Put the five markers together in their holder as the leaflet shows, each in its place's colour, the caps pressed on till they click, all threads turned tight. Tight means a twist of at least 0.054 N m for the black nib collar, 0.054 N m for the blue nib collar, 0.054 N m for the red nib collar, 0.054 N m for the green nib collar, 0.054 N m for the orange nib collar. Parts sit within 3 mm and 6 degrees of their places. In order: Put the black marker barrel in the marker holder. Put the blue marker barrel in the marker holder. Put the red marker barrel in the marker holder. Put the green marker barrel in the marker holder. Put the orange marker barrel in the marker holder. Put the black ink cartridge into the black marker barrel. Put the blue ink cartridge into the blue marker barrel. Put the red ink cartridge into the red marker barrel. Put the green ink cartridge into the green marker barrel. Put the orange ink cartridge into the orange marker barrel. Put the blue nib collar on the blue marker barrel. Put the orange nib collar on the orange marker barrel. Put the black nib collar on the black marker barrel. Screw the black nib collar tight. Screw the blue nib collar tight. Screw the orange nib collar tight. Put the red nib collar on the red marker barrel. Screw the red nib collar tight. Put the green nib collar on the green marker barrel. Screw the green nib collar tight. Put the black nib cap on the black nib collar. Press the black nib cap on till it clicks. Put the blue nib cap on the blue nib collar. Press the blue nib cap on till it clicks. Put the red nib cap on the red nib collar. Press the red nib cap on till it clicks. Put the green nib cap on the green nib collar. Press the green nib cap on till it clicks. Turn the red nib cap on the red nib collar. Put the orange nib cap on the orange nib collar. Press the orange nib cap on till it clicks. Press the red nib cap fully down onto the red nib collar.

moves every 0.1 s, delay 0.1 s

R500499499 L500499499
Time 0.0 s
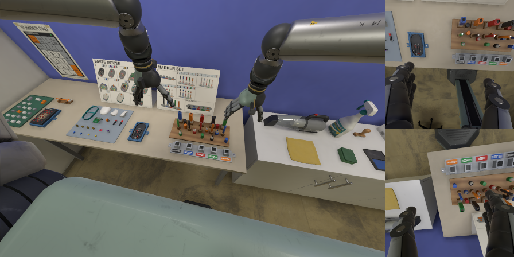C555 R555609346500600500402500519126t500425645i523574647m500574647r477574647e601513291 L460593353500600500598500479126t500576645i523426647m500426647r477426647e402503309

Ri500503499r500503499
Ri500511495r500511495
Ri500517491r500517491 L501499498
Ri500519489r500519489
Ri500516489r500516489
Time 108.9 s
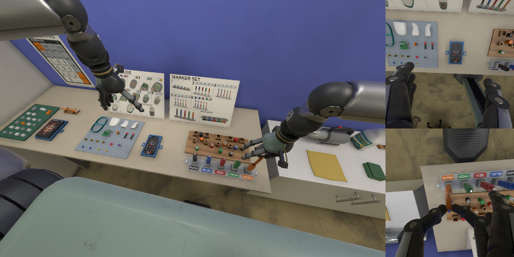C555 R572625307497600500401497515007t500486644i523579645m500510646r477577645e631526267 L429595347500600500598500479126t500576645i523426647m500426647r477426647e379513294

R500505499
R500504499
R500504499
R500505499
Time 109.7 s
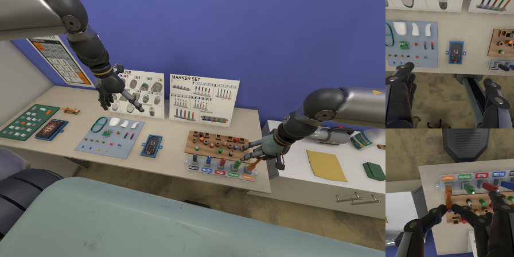C555 R573630307497600500401497515007t500486644i523579645m500510646r477577645e631528268 L429595347500600500598500479126t500576645i523426647m500426647r477426647e379513294

hold
hold
hold
R499500499
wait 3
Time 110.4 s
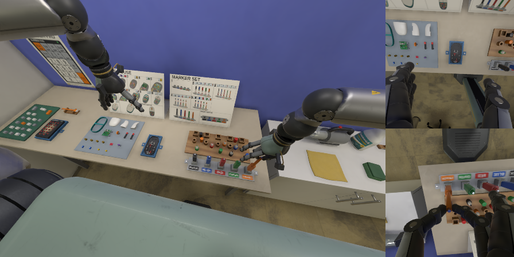C555 R572630307497600500401497515007t500486644i523579645m500510646r477577645e631529269 L429594347500600500598500479126t500576645i523426647m500426647r477426647e379513294

R500507499
R500516499500500501500
R501524499
R501528499
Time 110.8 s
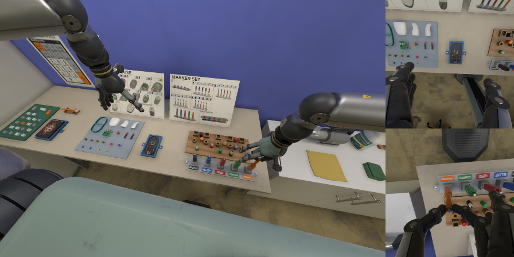C555 R572635307496600500401496515007t500486644i523579645m500510646r477577645e631531270 L429594347500600500598500479126t500576645i523426647m500426647r477426647e379513294

R500526498e498512508
R500521498e496509508
R500515499
R500510499t500506498m500491496
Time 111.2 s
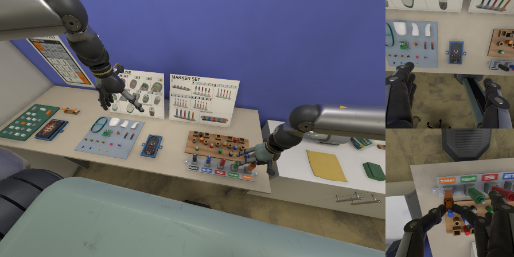C555 R572645307496600500401496515007t500486644i523579645m500510646r477577645e630536273 L429595347500600500598500479126t500576645i523426647m500426647r477426647e379513294

Rt500502499m500497499
Rt500499500m500501500
hold
Rt500499500
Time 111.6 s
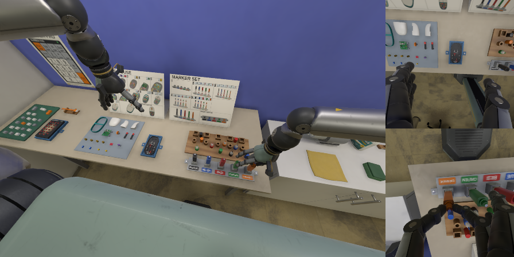C555 R572647307496600500401496515009t500485645i523579645m500512647r477577645e630538273 L429594347500600500598500479126t500576645i523426647m500426647r477426647e379513294

Rt500499500m500501500
Rt500497500i500503499m500503500r500503499
Rt500493500i500510495m500508500r500510495
Ri500513492r500514492
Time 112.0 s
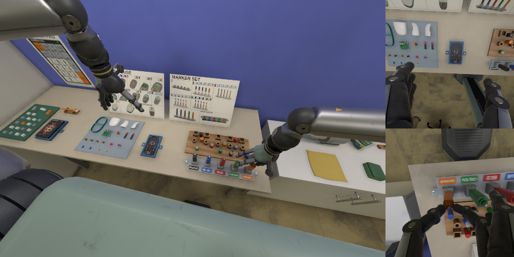C555 R572647307496600500401496515013t500483645i523581644m500514647r477579644e630538273 L429594347500600500598500479126t500576645i523426647m500426647r477426647e379513294

Rt500496500i500510493r500514492
Rt500499500i500509494m500502500r500511493
Ri500511492r500509494
R500499499500500499500i500509493r500508494
